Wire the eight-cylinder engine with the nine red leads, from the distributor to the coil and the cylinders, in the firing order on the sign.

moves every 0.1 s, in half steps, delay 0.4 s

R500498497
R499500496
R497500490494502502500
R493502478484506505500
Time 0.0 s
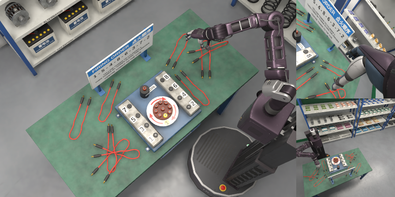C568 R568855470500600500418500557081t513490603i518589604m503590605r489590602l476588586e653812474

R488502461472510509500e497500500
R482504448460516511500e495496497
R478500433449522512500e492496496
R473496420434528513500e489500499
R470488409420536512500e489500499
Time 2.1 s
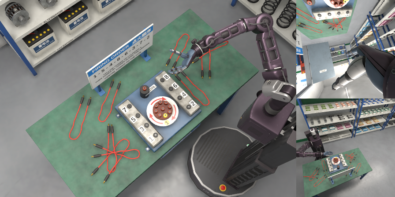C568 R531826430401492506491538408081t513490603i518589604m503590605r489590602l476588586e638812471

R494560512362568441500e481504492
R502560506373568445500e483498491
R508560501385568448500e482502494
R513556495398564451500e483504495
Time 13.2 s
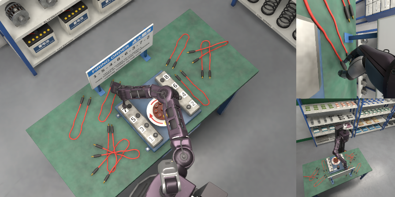C568 R467928435529585544406517529015t512520604i513559605m505537562r492534555l482532550e531851394

R489518537t500502500i500498500
R489520527500498500500t501505499i501497500
R490518517t500502500i500498500
R495512507t500505499i500497499
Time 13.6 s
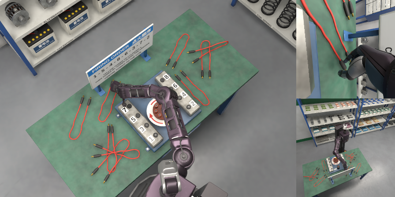C568 R466930440529585543406517529015t512520604i513559605m505537562r492534555l482532550e528853393

Rt500507499i500494499m500500498r500500498l501501498
Rt501508498i501493498m500500497
R500498496t500499500i500501500m500500501r500500501l501500500
Rt500503499i500496499m500499500r500501500
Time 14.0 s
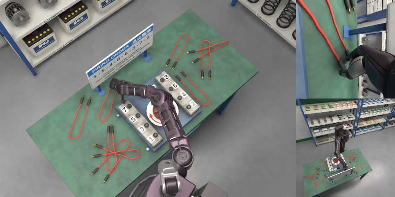C568 R464934444528585543406517528010t513524604i513556605m505537562r492534555l482532550e523857391

Rt501509498i501491498m500500498r500500498l500500498
Rt501511497i501489497m500500497l500500498
Rt502511497i502490497m500500497r500500498
Rt502512497i502489497m500500497r500500498l501500498
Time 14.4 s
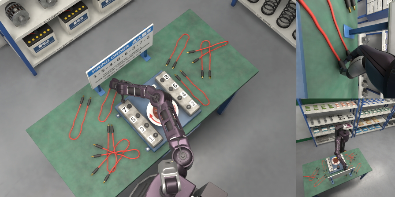C568 R464934444528585544406517528005t513527603i513553604m506537561r492534555l483533549e523857391

R500498498r500500498
Rm500500497r500500498
Rt502513496i502488496r500500498l500500498
hold
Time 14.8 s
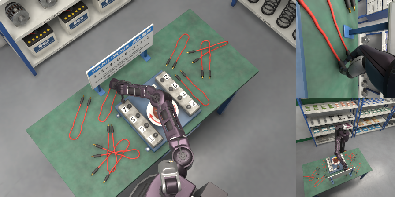C568 R464934444528585544406517528002t513529603i513551604m506537558r492534552l482533547e523857391

Rt501507498i501494498l500500499
Rt500499500i499500500m500500501r500500501l500500501
Rt500498500i500502500
Rt500498500i500502500
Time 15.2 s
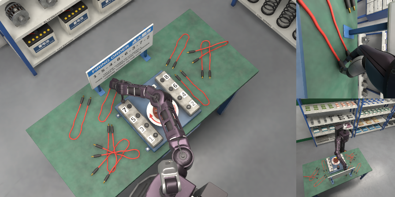C568 R464934444528585544406517528002t513529604i514551605m506537555r492534550l482533544e523857391

hold
hold
R502500498
R502502498
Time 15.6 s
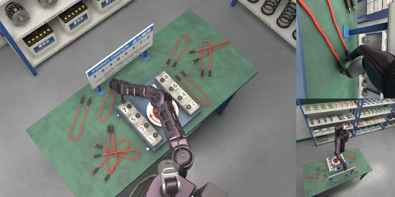C568 R464934444528585544406517528005t512527604i514553605m506537556r492534550l482533545e523857391

R502504500t500504501i499498501m499500507r500500505l500500505
hold
Rt500501500i499501500
Rt501506498i501497499m500500501r500500501l500500501
Rt501511496i501491497m500500498r500500498l500500498
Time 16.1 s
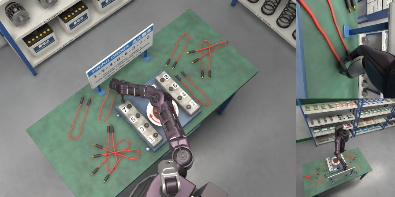C568 R464934444528585544406517528006t512527604i514554605m506537556r492534551l482533546e523857391

R502502498t501515494i502487495l501500498
Ri502488496m500500497r500500497
Rt501515495i502486496m500500497l501500498
Rt502514495i502487496r500500498
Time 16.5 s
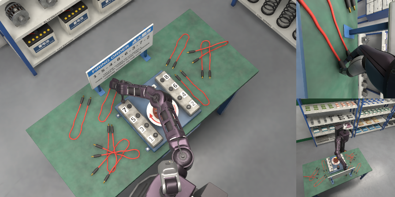C568 R464934444528585544405517528004t512528605i513553605m505536562r492534555l482533550e523858391

Rm500500497r500500498l500500498
hold
R504500497t502517494i503484494m500500497r500500498l500500498
R519490490502500498500t503521492i504481492r500500498
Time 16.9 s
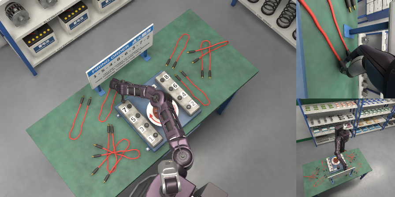C568 R464934444528585544405517528002t512529604i513552605m505537559r492533552l483533547e523858391

R535474480506498497500i504480491m500500498r500500498l500500498e554484517
R548458472510498497500m500500498l500501498
R545446463513498496500i497479490m500501498r499501499
R512434449521496493500
R472426434531494490500t508519492l500501499
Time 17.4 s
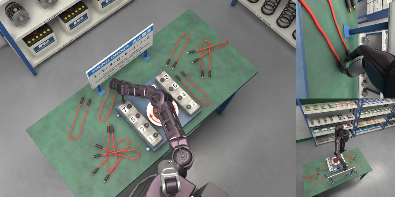C568 R466934444529585544406517528001t512530604i518552605m505537555r492533549l482533545e528856393

R433420423540492489500
R415420421542492487500t509520491i500480491r500501499e427474489
R407418420542492487500
R409418424542494487500e393460469
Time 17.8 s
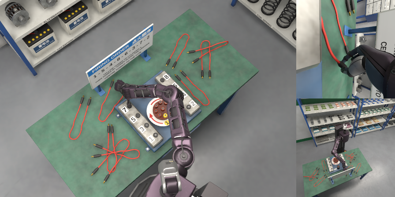C568 R472923437530578554406517528001t509531604i517551605m505538553r491534548l482534543e537850395

R413412425540494487500t505519492i502482493r500501499e398460463
R418408429536494488500t502517494i502484494e405450456
R423400434531494490500t500514495i501486495e406424442
R429394439531494492500t499508497i500491497r500501500e407400424
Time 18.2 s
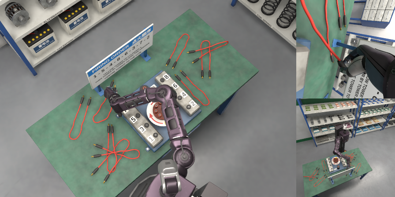C568 R456907423532559574405517527002t514530604i514552605m505538553r492535547l482535543e521845391

R434386444527496491500e423396418
R438384446523496493500e440410418
R443380453521498495500e457424426
R447378455519498494500e468436432
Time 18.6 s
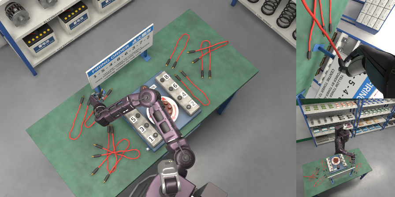C568 R441889411532537587405517527003t516530604i513552605m505538553r492536547l482535542e503831380

R451374458517498494500e479444439
R453370458515496496500t500512496i502489496e485452446
R457368460512496497500t500514495i502487495e490456448
R458368463512498497500t500516494i503484494e488464448
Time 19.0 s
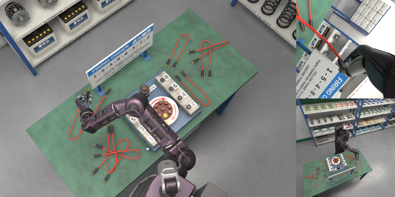C568 R429867402531522592406517528003t515529604i513552605m505538553r492536547l482535542e493816366

R460370465512498497500t500518493i503483493e485470446
R458368465512498497500t501520492i503481492
R458368463510496497500t502521492i504480492e476492449
R460374463510496497500e469512456
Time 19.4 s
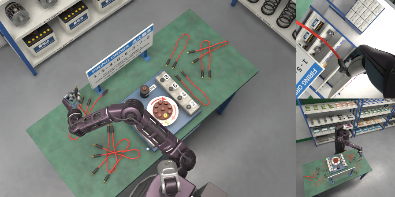C568 R420842394530512595406517528003t514529604i513552605m505538553r492536547l482535542e491808355

R467390470510498497500t502520492i502479491e466524462
R478422479t505518492i492480490e468524464
R499480494502504500500t510516493i492480490e490504485
R522538505495508505500t514516493i497480490e513482508
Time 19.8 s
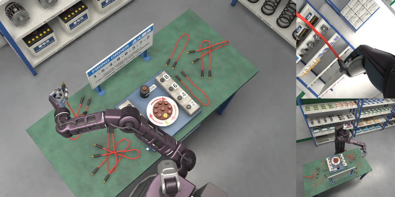C568 R412817388529506596405517528001t513531604i520551605m505538553r492536547l482535542e486806345

R542584517489514511500t514516494i499484493e528470520
R555608527482518514500t510521492i502483493e528470520
R559620527480520516500t502522491i503482493e524480519
R559622527480522516500t498522491e517492522
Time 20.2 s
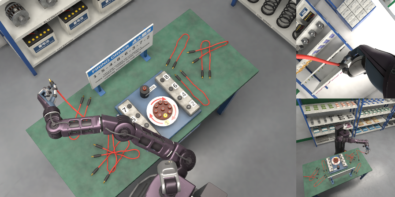C568 R409806385530503595406517529001t508530604i515551605m505538553r492536547l482535542e484807342

R557622525480522516500t496520491i503481492e511502526
R557622525480520516500e508510531
R557622525480520518500e508516537
R557620525482520518500e507524541
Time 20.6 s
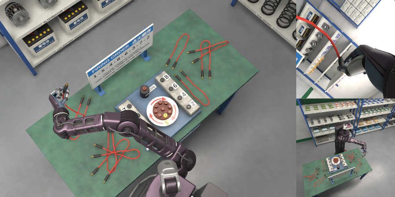C568 R419827390539515591408512538002t520530604i513551605m505538553r492536547l482535542e488803346

R557620525482520518500e507530545
R559620525483518520500t497517494i503483493e510536550
R563616526481520522500t497515495i503485494e515538554
R569612529477522525500t497512496i503486495
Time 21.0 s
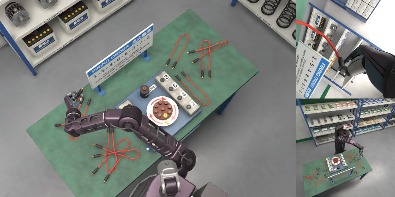C568 R430851395549531582413508549002t517530604i513552605m505538553r492536547l482535542e490806352

R577594532470526531500t499512496i502489496
R584576535465530536500t501510497i501492497
R588552535463530540500t502511497i500491497
R587534533465530542500i501490497
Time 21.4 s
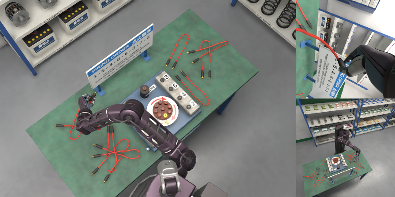C568 R442874400553547571419504559003t514529605i514551605m505538553r492536547l482535542e493813362

R583518530467530542500t502509497i501491497e613498564
R581510528466530544500t502510496i501489496e627508562
R579500528468528546500t503513495i502487495e647528562
R579494526470528547500t502511497i501490497e662554558
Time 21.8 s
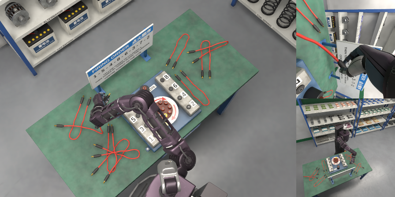C568 R457889407550572547431501572003t512529605i513552605m505538553r492536547l482535542e508815377

R581490526472528549500t502510497i502492497e668570543
R581488526474528549500t501511497i501490497e664578524
R580488524476528551500t501510497i501491497e661584506
R580490524478528552500e653592489
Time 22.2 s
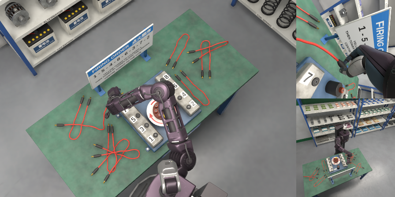C568 R472892411532592521446499584003t512529604i513551605m505538553r492536547l482535542e535820389

R582490524481528552500e645592471
R582492524485528553500t502509497
R582490522487528553500
R580492522489528555500e611580433
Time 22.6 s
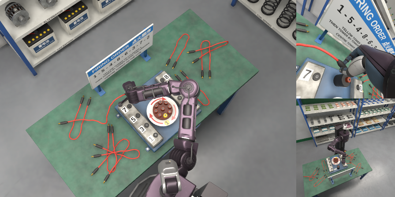C568 R486890416502600501462500593003t512529604i513552605m505538553r492536547l482535542e565835392

R576496521491528555500e596572427
R572500521493528556500e582568423
R556508519495528556500e563570427
R536516519499528554500
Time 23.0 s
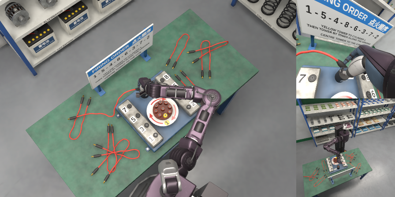C568 R500888421467594494480499598003t512529604i513552605m505538553r492536547l482535542e588852382

R504534515502526551500
R474544513503522545500
R457548509504518537500
R453542506503514529500e476520517
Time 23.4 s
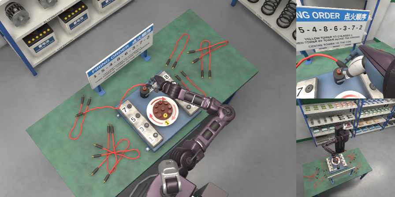C568 R512888425434575499499500600003t512529604i513552605m505538553r492536547l482535542e601864369

R468526500502508516500t503512496i502489496e485490520
Rt503514495i502487495e496478516
Rt502509497i501491497
hold
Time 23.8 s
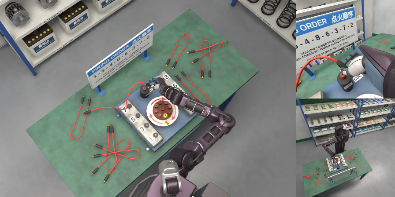C568 R507895428417554511513500599003t512529604i513552605m505538553r492536547l482535542e599874367

R498498500
Rt503510497
hold
hold
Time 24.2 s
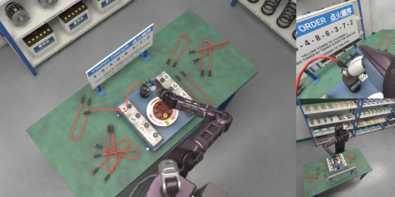C568 R504897428414550513515500599003t512529604i513552605m505538553r492536547l482535542e598871369

hold
hold
hold
hold
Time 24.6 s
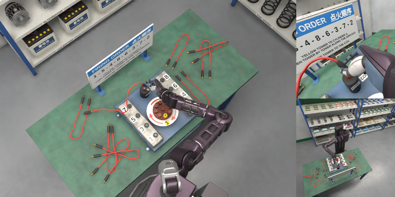C568 R504897428414550513515500599003t512529604i513552605m505538553r492536547l482535542e598871369

hold
hold
hold
hold
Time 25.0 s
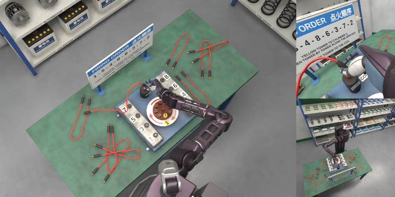C568 R504897428414550513515500599003t512529604i513552605m505538553r492536547l482535542e598871369

hold
hold
hold
hold
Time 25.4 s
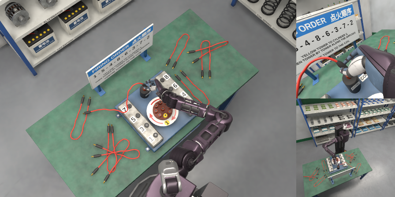C568 R504897428414550513515500599003t512529604i513552605m505538553r492536547l482535542e598871369

hold
hold
hold
hold
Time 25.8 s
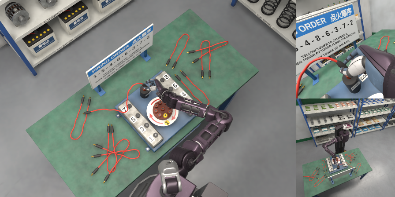C568 R504897428414550513515500599003t512529604i513552605m505538553r492536547l482535542e598871369

hold
hold
hold
hold
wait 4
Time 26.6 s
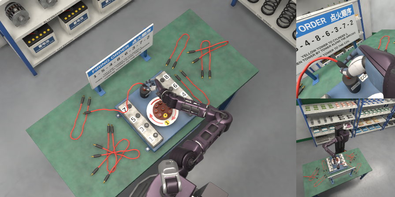C568 R504897428414550513515500599003t512529604i513552605m505538553r492536547l482535542e598871369

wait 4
R496502501501502506500e501480508
R492504503501502512500e498462518
R490510503500500516500e493446527
R488514501498498514500e491448527
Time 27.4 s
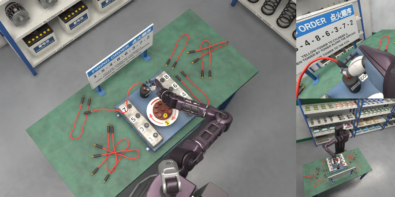C568 R504897428414550513515500599003t512529604i513552605m505538553r492536547l482535542e598871369

R490512497499498510500e489464521
R494506497e493488509
Rt504510497i501492498
hold
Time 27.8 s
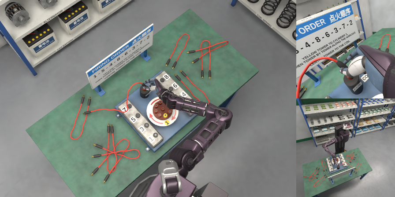C568 R503898429411543514516501599003t512529604i513552605m505538553r492536547l482535542e597863373

hold
hold
hold
R498498500
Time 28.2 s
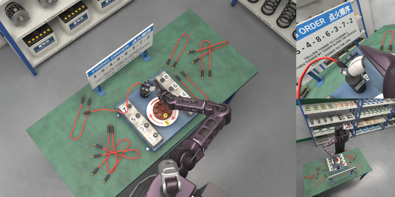C568 R502899429410541513515502599004t512529604i513552605m505538553r492536547l482535542e596861375

hold
hold
hold
hold
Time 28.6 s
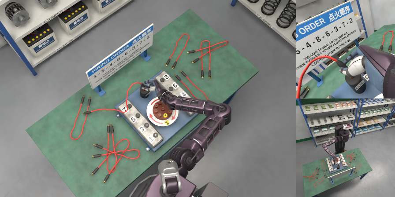C568 R502899429410541513515502599003t513529604i513552605m505538553r492536547l482535542e596861375

hold
hold
Rt502509498i502490497
hold
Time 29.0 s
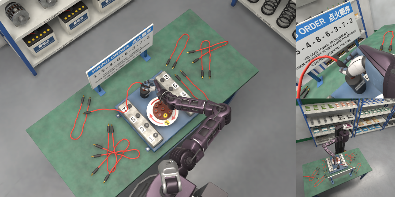C568 R502899429410541513515502599003t513529604i513552605m505538553r492536547l482535542e596861375

hold
hold
hold
hold
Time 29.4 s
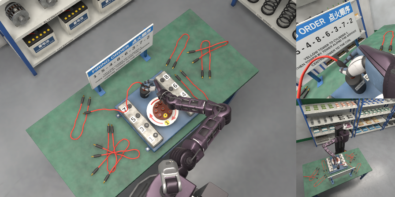C568 R502899429410541513515502599003t513529604i513552605m505538553r492536547l482535542e596861375

R498504500e495492505
R500510500498500500500e495488507
R504512499
R508510497
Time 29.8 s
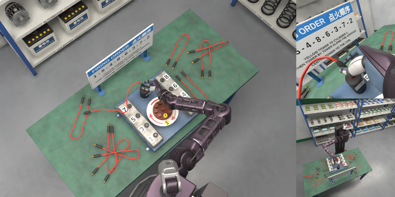C568 R502899429410541513515502599003t513529605i514552605m505538553r492536547l482535542e596861375

R515506496
R515506496
R510506497t501511496i501490496
R504504499t501513495i501487495
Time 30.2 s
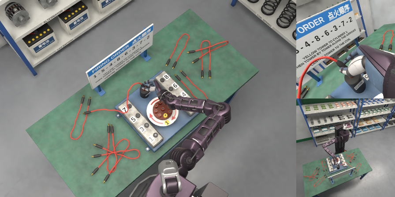C568 R503901429410541513515503599003t513529605i514552605m505538553r492536547l482535542e596860375

Rt501515495i501486495
Rt501517493i502484494
Rt502519492i503482493
R500502500501500494500t503522491i504479491
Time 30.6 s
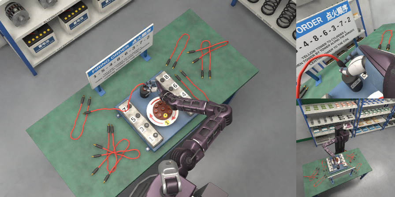C568 R505901429410541513515502599003t513529605i514552605m505538553r492536547l482535542e597861373

R498500500499500488500
R498500500497500477500t502522491
R496500500494500469500
R494500499492500463500
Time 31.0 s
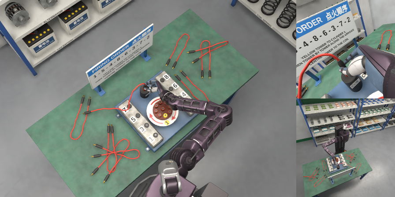C568 R505901429410541513515502599003t513529604i513552605m505538553r492536547l482535542e597861373

R494502499493500461500
R494506499494500465500
R496514498495498475500
R499518496498498486500
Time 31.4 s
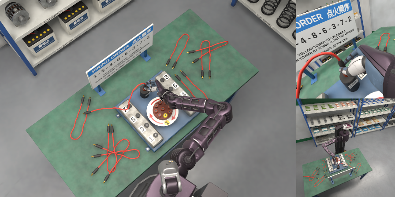C568 R505901429417554512515502599002t514529604i513551604m505538553r492536547l482535542e595854377

R501526494
R501528494
Rt498522491
R499518496t499522490
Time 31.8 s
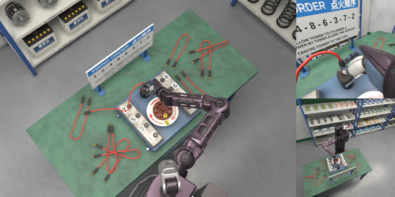C568 R504902429428569510515502599002t515530604i513551605m505538553r492536547l482535542e592852379

hold
hold
hold
hold
